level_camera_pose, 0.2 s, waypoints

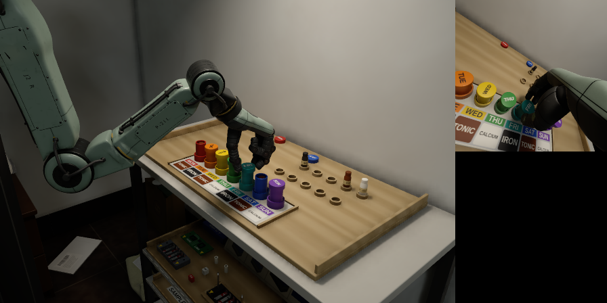R 54 437 862, 0 100 0, 88 0 47, 34, tips 19 27 149, 31 80 151, 8 80 150, -13 51 67. Base. Camera 528, 0 43 91, 100 0 0
R513609465500600500588500547034t500500500i500500500m500500500r500500500 B500500500

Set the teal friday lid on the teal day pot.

R515606466500600500588500547046t500494500i500508500m500508500r500499503
